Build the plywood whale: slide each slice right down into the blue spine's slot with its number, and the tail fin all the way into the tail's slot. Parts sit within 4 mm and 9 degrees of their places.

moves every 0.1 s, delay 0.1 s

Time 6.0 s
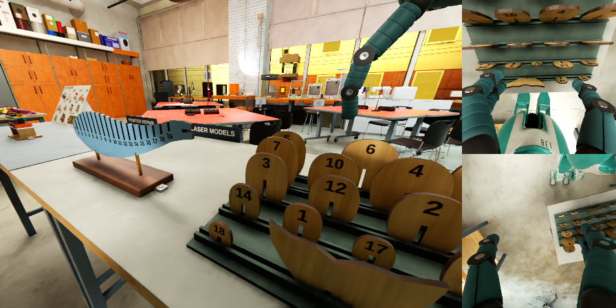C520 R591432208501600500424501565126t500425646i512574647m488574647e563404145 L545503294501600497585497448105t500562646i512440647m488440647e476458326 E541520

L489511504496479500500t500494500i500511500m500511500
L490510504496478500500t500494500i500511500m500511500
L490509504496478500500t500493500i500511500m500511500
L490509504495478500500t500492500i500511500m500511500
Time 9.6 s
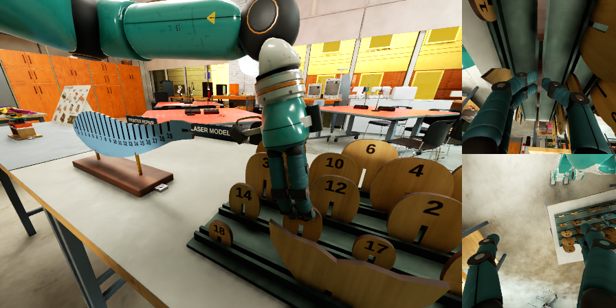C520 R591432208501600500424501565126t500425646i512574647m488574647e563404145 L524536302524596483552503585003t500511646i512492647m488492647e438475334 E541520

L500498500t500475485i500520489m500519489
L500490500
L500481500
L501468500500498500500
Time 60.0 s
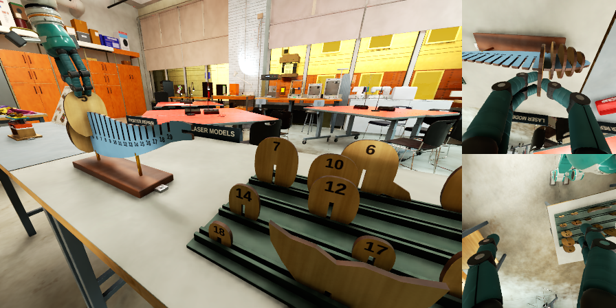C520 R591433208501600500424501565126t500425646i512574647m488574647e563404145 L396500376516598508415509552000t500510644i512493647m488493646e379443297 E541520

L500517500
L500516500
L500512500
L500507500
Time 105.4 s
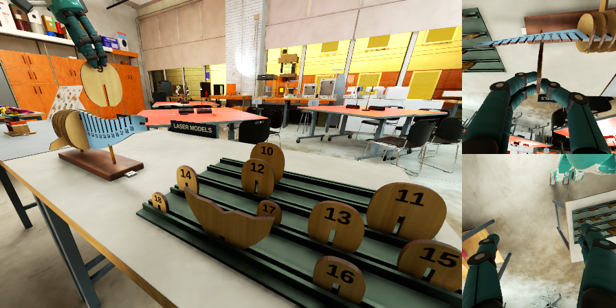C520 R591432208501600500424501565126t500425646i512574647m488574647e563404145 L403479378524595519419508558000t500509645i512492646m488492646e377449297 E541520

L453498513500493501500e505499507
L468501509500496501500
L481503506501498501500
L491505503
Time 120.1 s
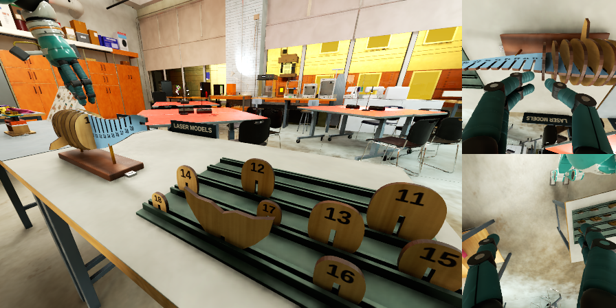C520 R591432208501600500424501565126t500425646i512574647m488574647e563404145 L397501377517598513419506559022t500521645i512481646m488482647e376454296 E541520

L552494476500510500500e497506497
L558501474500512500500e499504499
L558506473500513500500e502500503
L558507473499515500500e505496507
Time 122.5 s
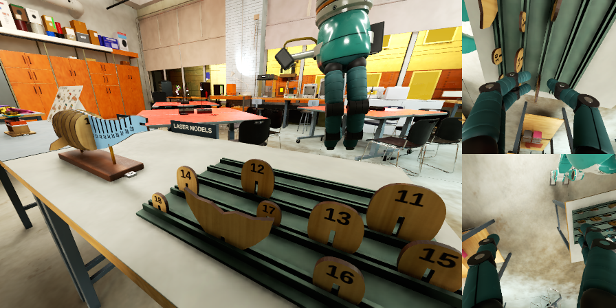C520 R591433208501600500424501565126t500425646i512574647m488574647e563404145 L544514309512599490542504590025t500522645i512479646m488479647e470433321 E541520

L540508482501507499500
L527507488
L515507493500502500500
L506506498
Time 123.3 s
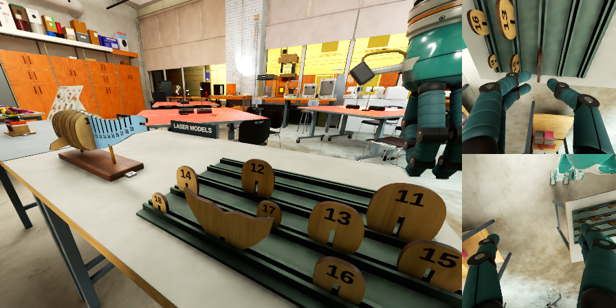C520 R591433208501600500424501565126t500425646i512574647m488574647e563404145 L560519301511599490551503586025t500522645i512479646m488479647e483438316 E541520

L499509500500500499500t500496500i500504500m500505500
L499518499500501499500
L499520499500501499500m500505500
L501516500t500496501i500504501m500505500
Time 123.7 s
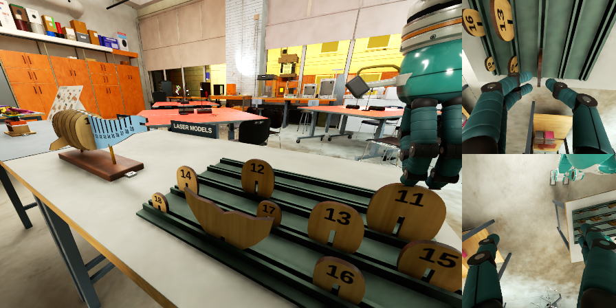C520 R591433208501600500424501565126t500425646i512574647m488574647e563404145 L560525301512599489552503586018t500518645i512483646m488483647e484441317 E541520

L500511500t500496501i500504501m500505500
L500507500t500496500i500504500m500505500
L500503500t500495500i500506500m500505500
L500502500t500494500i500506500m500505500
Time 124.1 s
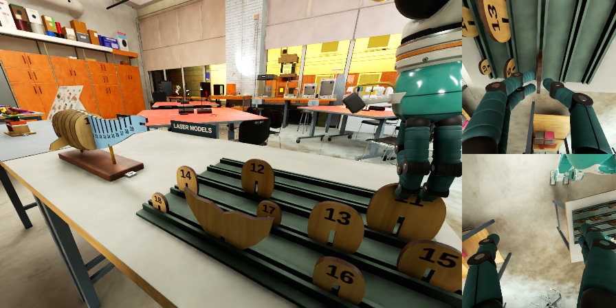C520 R591433208501600500424501565126t500425646i512574647m488574647e563404145 L560528301512599490552503586009t500514645i512487647m488489647e484443318 E541520

Li500506500m500505500
Lt500495500i500506500m500505500
L500499500t500498499i500502499m500502499
L500498500t500489495i500508496m500508496
L500491500t500479489i500515492m500515492e500492498
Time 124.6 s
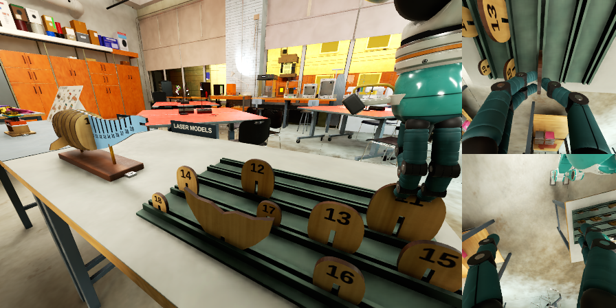C520 R591433208501600500424501565126t500425646i512574647m488574647e563404145 L560528301512599490552503586003t500511646i512491648m488491647e484443318 E541520

L499483501t500474484i500520489m500520489
L491474504500498500500
L481466509500496500500t500475485i500520490m500520490
L464468517500492500500
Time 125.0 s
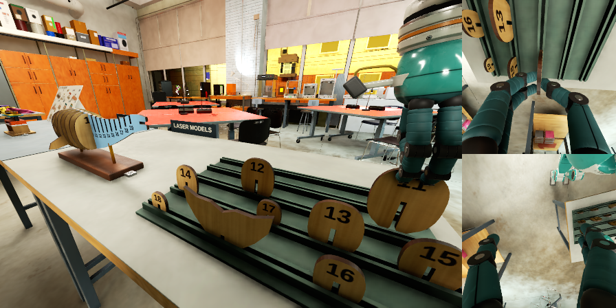C520 R591432208501600500424501565126t500425646i512574647m488574647e563404145 L557519302512599490550502587000t500509645i512492646m488492646e478435318 E541520

L449474523499489500500t500476486
L441478527499487500500
L440481528499486501500
L441482527499485501500e437489502
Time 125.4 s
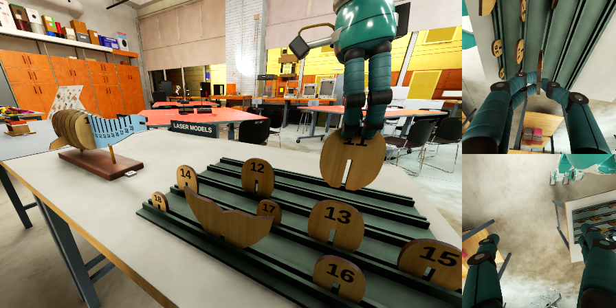C520 R591432208501600500424501565126t500425646i512574647m488574647e563404145 L539509311515599491537503593000t500509645i512492646m488492646e459429322 E541520

L441482526499484501500
L441482526499483501500
L440483528500481501500
L441482528500481501500
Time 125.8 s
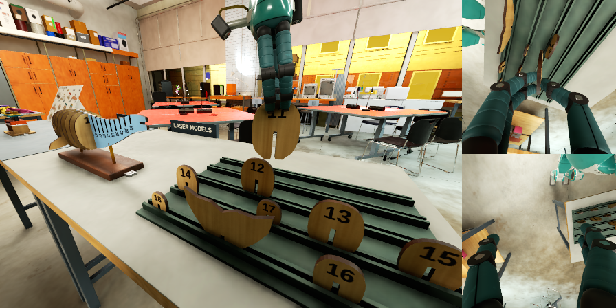C520 R591432208501600500424501565126t500425646i512574647m488574647e563404145 L510500324516599494511504599000t500509645i512492646m488492646e424428321 E541520

L441482527499480501500e442512485
L441482527499480501500e445515482
L441482527500480501500
L441484528499480501500
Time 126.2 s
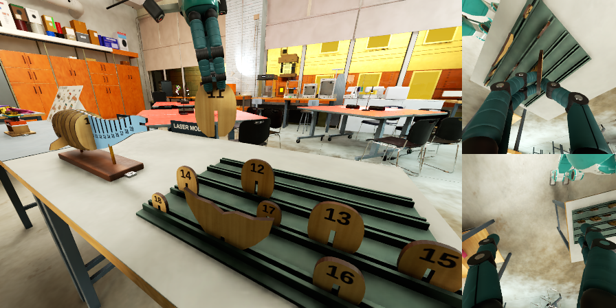C520 R591433208501600500424501565126t500425646i512574647m488574647e563404145 L485493336517598498481505598000t500509645i512492646m488492646e401435314 E541520

L441481529500480500500
L441481528500480501500
L441482527500480501500
L441482528499481501500
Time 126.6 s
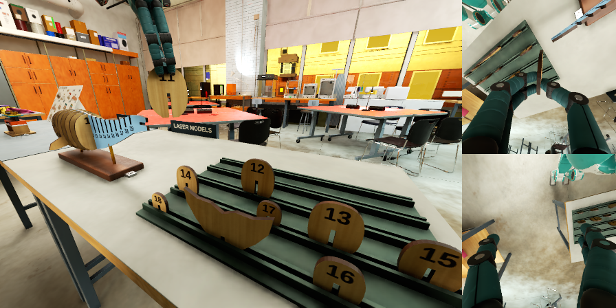C520 R591432208501600500424501565126t500425646i512574647m488574647e563404145 L459485348517598502453506588000t500509645i512492646m488492646e386445306 E541520

L441482529499481501500e486516490
L441481529500482501500
L441481528500483501500
L440480528500485501500
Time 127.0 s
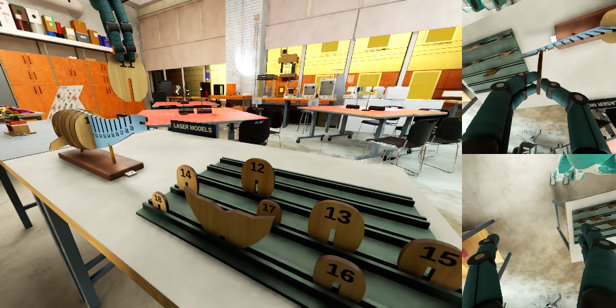C520 R591432208501600500424501565126t500425646i512574647m488574647e563404145 L433477360517598505431508572000t500509645i512492646m488492646e381450302 E541520

L440483529500486501500
L441491529501487501500
L444502528501489501500
L458518521500492501500m500521489e500503501
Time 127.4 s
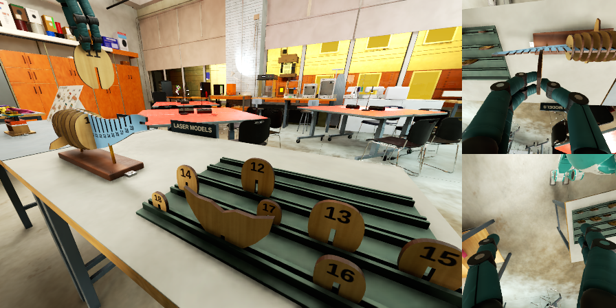C520 R591432208501600500424501565126t500425646i512574647m488574647e563404145 L408473371516598508418508556000t500509645i512492646m488492646e382449302 E541520

L476529513e497509499
L490527507501499501500
L496521502
L500511501
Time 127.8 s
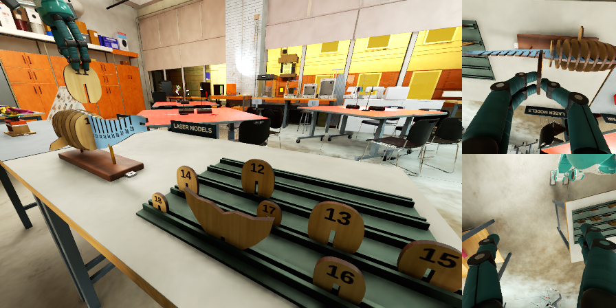C520 R591433208501600500424501565126t500425646i512574647m488574647e563404145 L398484376514599508415508552000t500509645i512492646m488492646e380452301 E541520

L501506500
L501504500
hold
L500501501
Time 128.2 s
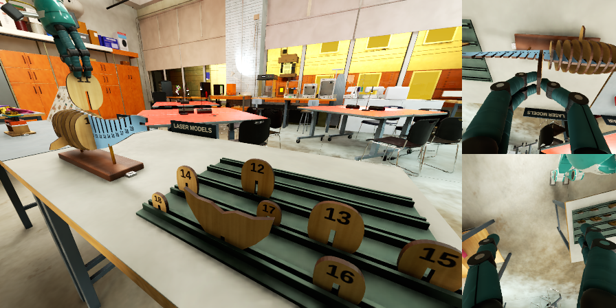C520 R591432208501600500424501565126t500425646i512574647m488574647e563404145 L398487376514599509415508552000t500509645i512492646m488492646e380453301 E541520

hold
L500500500
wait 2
L499503500502500500500
L499506499503501499500
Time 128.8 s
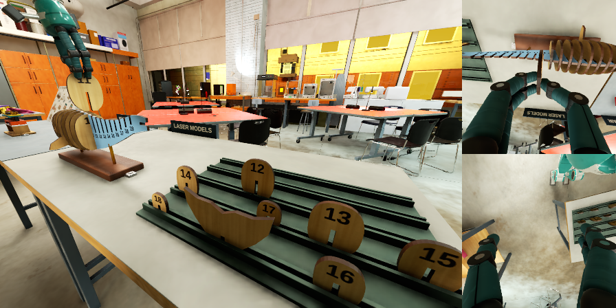C520 R591432208501600500424501565126t500425646i512574647m488574647e563404145 L398487376514599509415507552000t500509645i512492646m488492646e379454300 E541520

L499507499
L499508500
L500513500
L501519500
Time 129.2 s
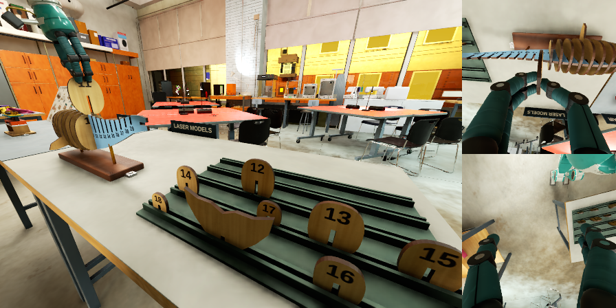C520 R591432208501600500424501565126t500425646i512574647m488574647e563404145 L398490376515598511415507553000t500509645i512492646m488492646e378455299 E541520

L500523500
L499523500
L500518500
L500512500e498507497
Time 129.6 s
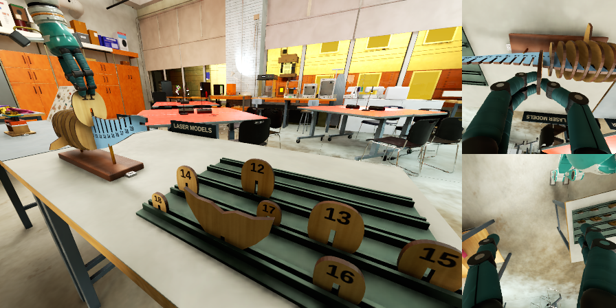C520 R591432208501600500424501565126t500425646i512574647m488574647e563404145 L398500376515598511415507553000t500509645i512492646m488492646e376457297 E541520

L500510500
L500511500
L500513500
L500514500
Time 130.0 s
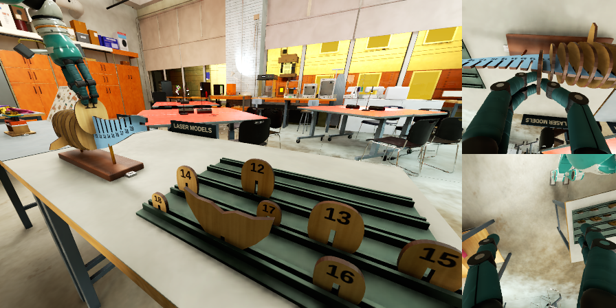C520 R591432208501600500424501565126t500425646i512574647m488574647e563404145 L398505376515598511415507553000t500509645i512492646m488492646e376459297 E541520

L500511500
L500507500501500500500
hold
hold
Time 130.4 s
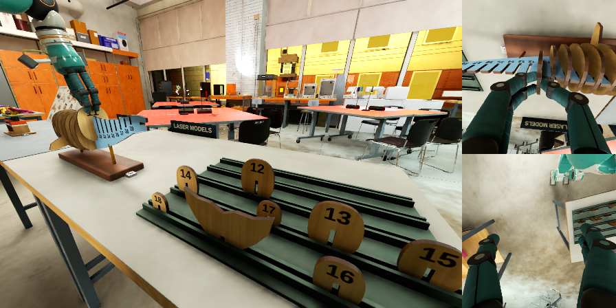C520 R591432208501600500424501565126t500425646i512574647m488574647e563404145 L398509376515598512415507553000t500509645i512492646m488492646e375459296 E541520

hold
L500501500t500488494i500511496m500511495
Lt500500499i500501500m500501500
Lt500501500i500499500m500499500
L500499500t500502500i500497500m500497500
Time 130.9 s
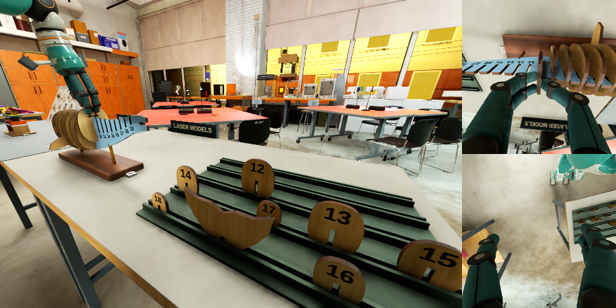C520 R591432208501600500424501565126t500425646i512574647m488574647e563404145 L398509376515598512415506553002t500511645i512491647m488491647e375459296 E541520

L500492500500501500500t500503500i500496500m500496500
L503483499500502500500t500508500i500492500m500491500
L514476495500505500500t500510500i500490500m500490500
L527476489500509500500e501499501
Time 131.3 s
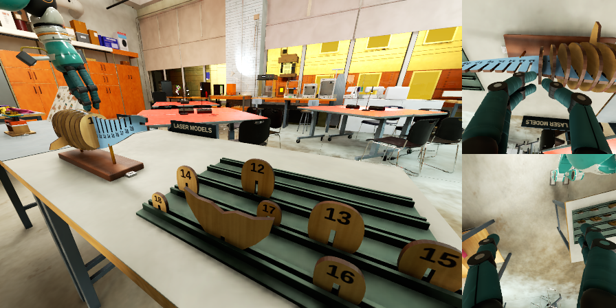C520 R591432208501600500424501565126t500425646i512574647m488574647e563404145 L399504376515598512416506555013t500516645i512486647m488486647e376458296 E541520

L542484483500514501500e502501503
L553493479500517501500e503500504
L558500477500521500500e505497507
L560504476500523500500e507494509
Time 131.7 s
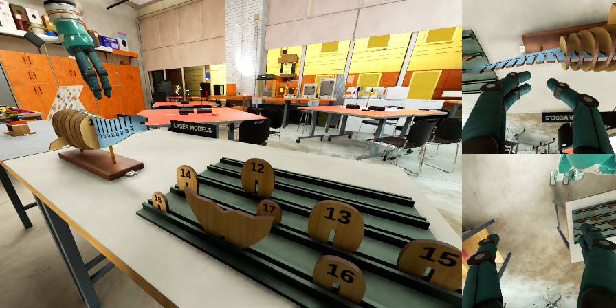C520 R591432208501600500424501565126t500425646i512574647m488574647e563404145 L418498368516598509430505571026t500522645i512479647m488479647e377458298 E541520

L559506476500525500500e510486511
L559507476499526500500e514481514
L559507476499527500500e519477517
L559506476500527500500
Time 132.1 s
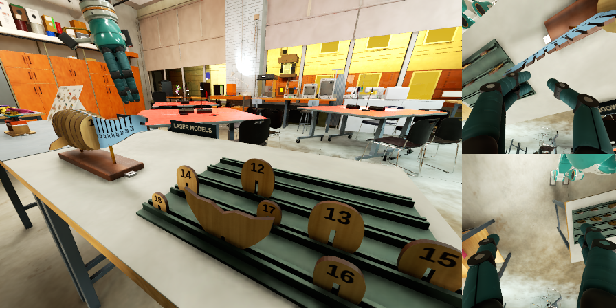C520 R591432208501600500424501565126t500425646i512574647m488574647e563404145 L444501358517599502461504592026t500522645i512479647m488479647e383450304 E541520

L559506476500527500500
L559506476500527500500
L559507476500526500500
L559506476500525499500
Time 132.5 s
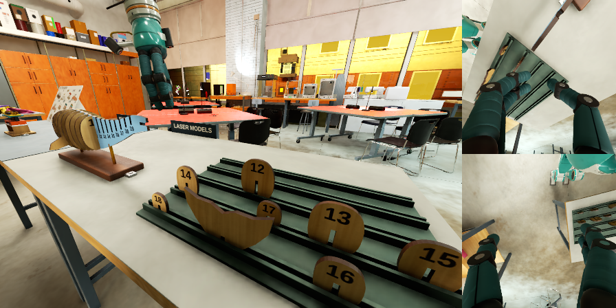C520 R591432208501600500424501565126t500425646i512574647m488574647e563404145 L469504347515599496501504600026t500522645i512479647m488479647e398439314 E541520

L559506476500524499500
L559507477500523500500
L558511477500520500500
L555516478500517500500
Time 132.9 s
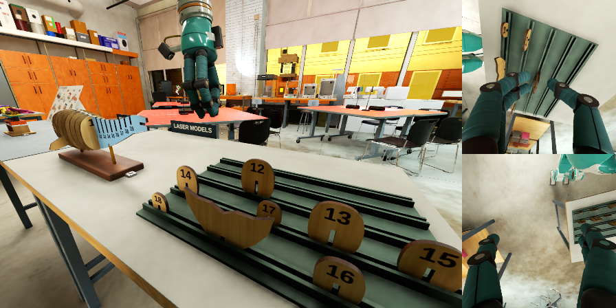C520 R591432208501600500424501565126t500425646i512574647m488574647e563404145 L495507337512599491535504593026t500522645i512479647m488479647e421432322 E541520

L543522483500512500500
L529526488500508499500
L515523494500504499500
L505517498
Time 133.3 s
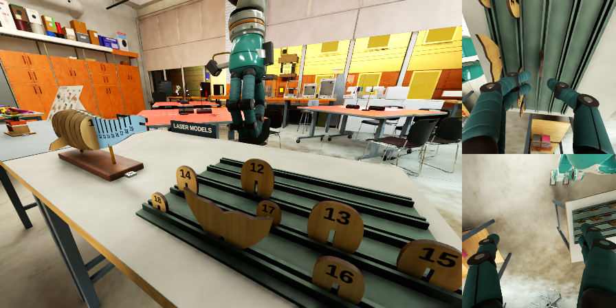C520 R591432208501600500424501565126t500425646i512574647m488574647e563404145 L511517330511599489550504586026t500522645i512479647m488479647e436434326 E541520

L500510500
L499505500
L500502500
hold
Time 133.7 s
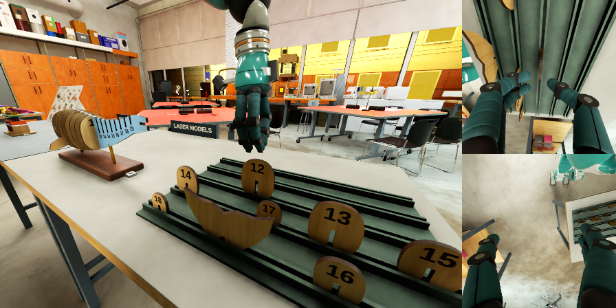C520 R591432208501600500424501565126t500425646i512574647m488574647e563404145 L512521329511599489551504586026t500522645i512479647m488479647e437435327 E541520

L500501500
hold
hold
hold
L499509501500501500500t500495500i500506500m500506500e503499500
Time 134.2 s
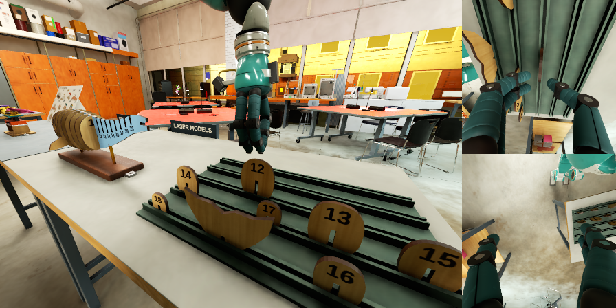C520 R591432208501600500424501565126t500425646i512574647m488574647e563404145 L512521329511599489551504586026t500522645i512479647m488479647e437435327 E541520

L499517501500502499500e505504502
L500519501i500506500
L500515500500501500500t500495500i500506500m500506500
L500511500t500495500i500506500m500506500
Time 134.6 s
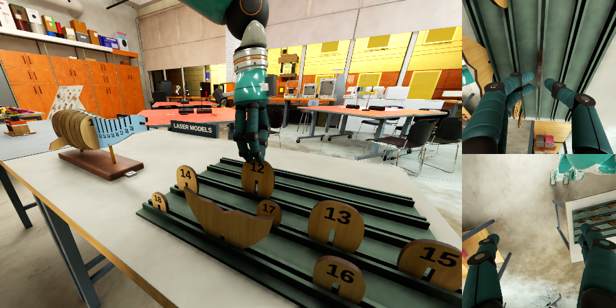C520 R591432208501600500424501565126t500425646i512574647m488574647e563404145 L512528330511599489552504585014t500517645i512485647m488485647e439437328 E541520

L500507500i500506500m500506500
L500504500t500495500i500506499m500506499
Lt500495500i500506499m500506499
Lt500498500i500506500m500505500
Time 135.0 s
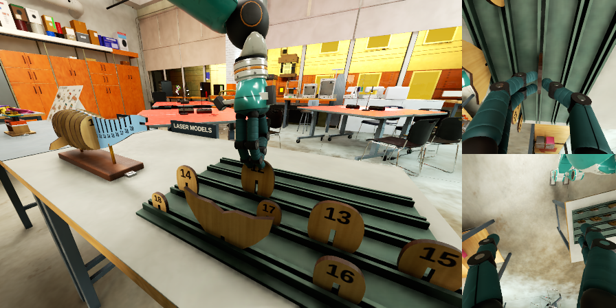C520 R591432208501600500424501565126t500425646i512574647m488574647e563404145 L512530330511599489552504585003t500512646i512491647m488492647e439438328 E541520

Lt500492496i500507497m500507497
Lt500482490i500514493m500513493
L500498500t500474484i500519489m500518489
L500491500t500476486
L501483500t500476486i500519490m500519491
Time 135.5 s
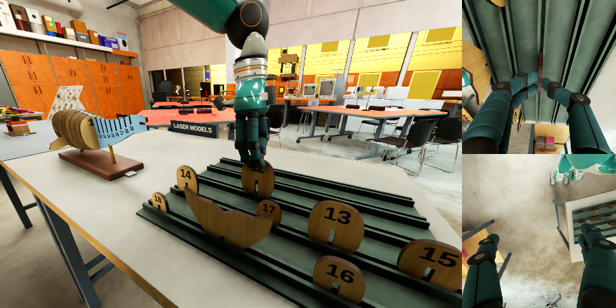C520 R591432208501600500424501565126t500425646i512574647m488574647e563404145 L512529330511599489552504585000t500510644i512493646m488493646e439437328 E541520

L500471500500498500500
L500459501499495500500
L500446501499490500500
L497440501500486500500e485477487
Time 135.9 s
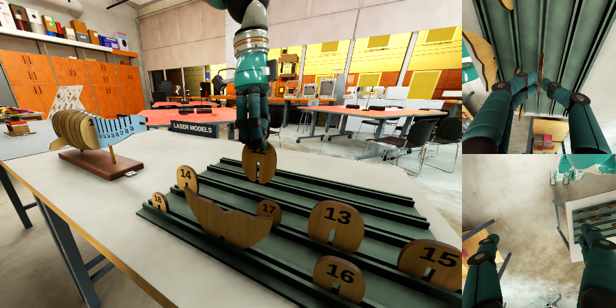C520 R591432208501600500424501565126t500425646i512574647m488574647e563404145 L512518330512599489549504587000t500510644i512493646m488493646e436434326 E541520

L486440505500483500500
L472447511500481500500
L457463517499479500500
L447478521499477500500
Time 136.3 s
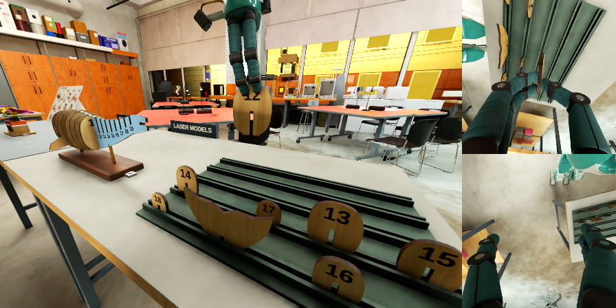C520 R591432208501600500424501565126t500425646i512574647m488574647e563404145 L503491333515599493524504597000t500510644i512493646m488493646e419427319 E541520

L442490524499476501500
L440496523499476501500
L440499523500475501500
L440499524500475500500
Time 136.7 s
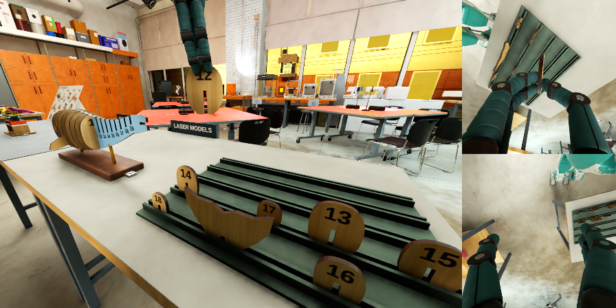C520 R591432208501600500424501565126t500425646i512574647m488574647e563404145 L478487343517598497488506599000t500510644i512493646m488493646e398436313 E541520

L440499524500475500500
L440499524499475501500
L441499524499476501500
L441499524500477501500e480523486
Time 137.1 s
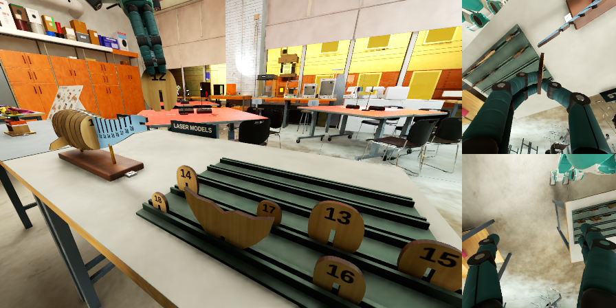C520 R591432208501600500424501565126t500425646i512574647m488574647e563404145 L452486354518598502452507588000t500510644i512493646m488493646e385447305 E541520

L441499524500478501500e484522488
L441499524500479501500
L441499524500481501500
L442500523500483501500
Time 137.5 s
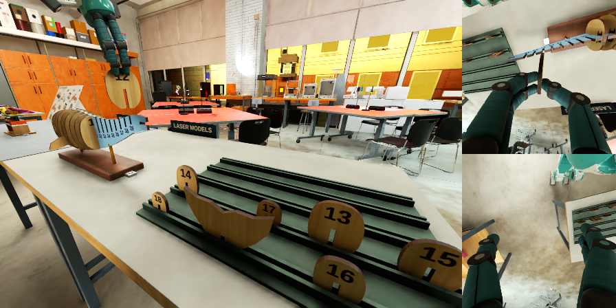C520 R591432208501600500424501565126t500425646i512574647m488574647e563404145 L427486364516598507427507568000t500510644i512493646m488493646e379454300 E541520

L449500520500486501500e497505497
L459501517500490500500
L473503512501495500500
L484505507501498501500
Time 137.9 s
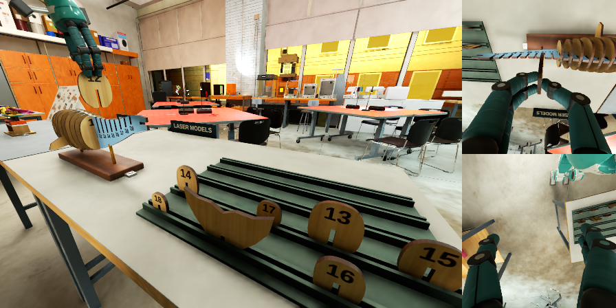C520 R591432208501600500424501565126t500425646i512574647m488574647e563404145 L406486372515598509415508553000t500510644i512493646m488493646e378455299 E541520

L493506503
L498505502
L500504501
hold
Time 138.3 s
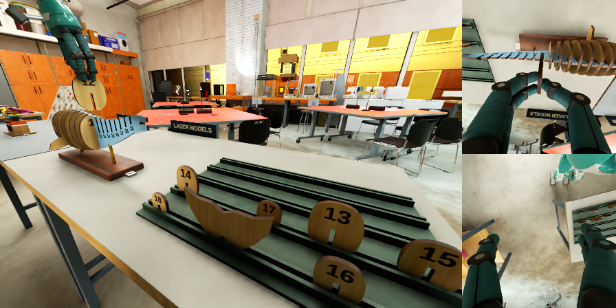C520 R591432208501600500424501565126t500425646i512574647m488574647e563404145 L403489373514598510415507552000t500510644i512493646m488493646e378455299 E541520

L501501499
L501501500
L500501500
hold
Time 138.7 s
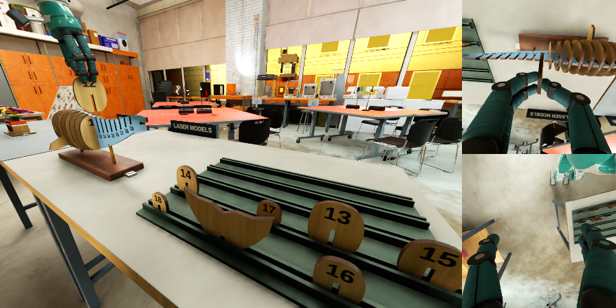C520 R591432208501600500424501565126t500425646i512574647m488574647e563404145 L403489373514599510415507552000t500510644i512493646m488493646e378456299 E541520

hold
hold
L500503499500500499500
L500506499500500498500
L499507499
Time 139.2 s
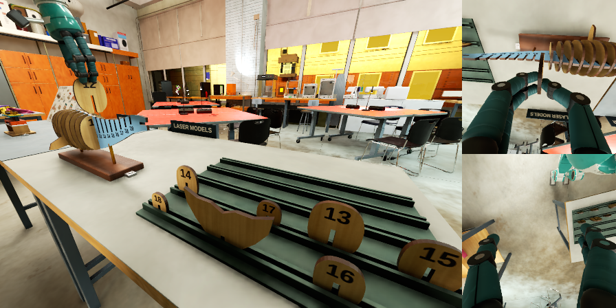C520 R591432208501600500424501565126t500425646i512574647m488574647e563404145 L403491373515598510415508552000t500510644i512493646m488493646e377456298 E541520

L500507500
L500512500
L500517500t500477488m500520490
L500520500e498507499
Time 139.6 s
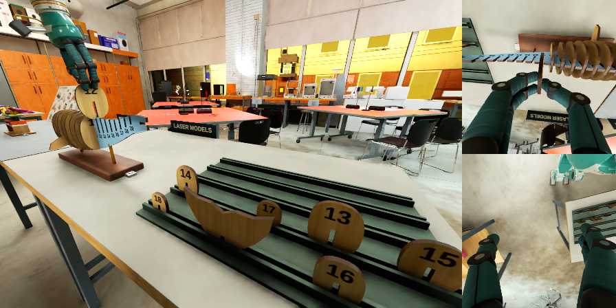C520 R591432208501600500424501565126t500425646i512574647m488574647e563404145 L403496373516598510415508552000t500510644i512493646m488493646e376457297 E541520

L500520500
L500517500
L500512500
L500510500
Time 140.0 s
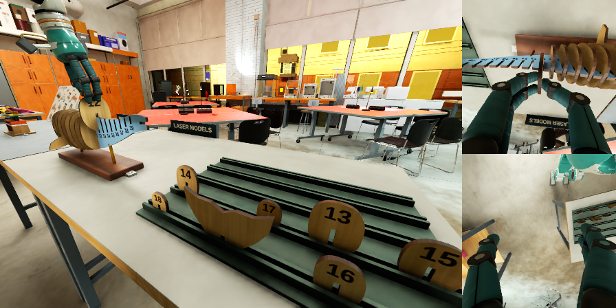C520 R591432208501600500424501565126t500425646i512574647m488574647e563404145 L403503373516598510415508552000t500510645i512493646m488493646e375459296 E541520

L500510500
L499512500
L499513500
L500510500
